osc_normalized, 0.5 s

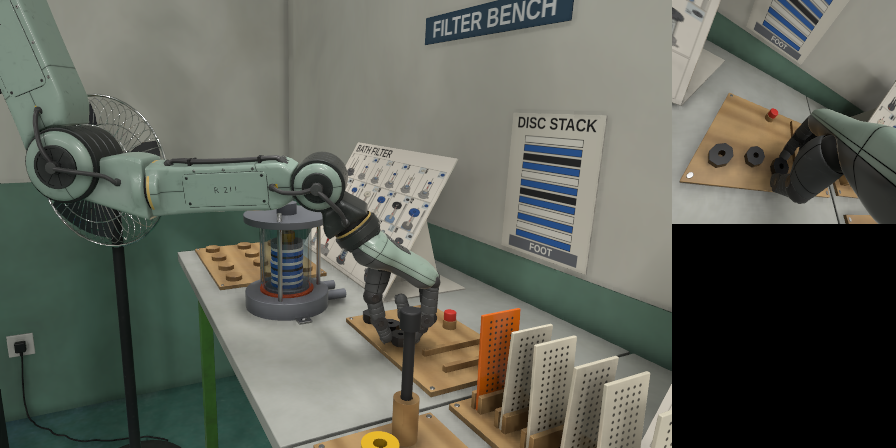R 665 62 22, 0 -1 -100, 98 19 0, 12, tips 20 34 148, 21 77 149, 8 53 87, -13 48 77. Base. Camera 657 -651 353, -13 97 -23, 99 13 1

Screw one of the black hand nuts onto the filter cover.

[-0.162, 0.104, 0.555, 0.004, 0.006, 0.119, 1.00, 0.000, 0.010, -0.002, 0.002, -0.014, 0.001, 0.001, 0.002, -0.036, 0.000, 0.001, -0.029, 0.000, 0.000, 0.000]
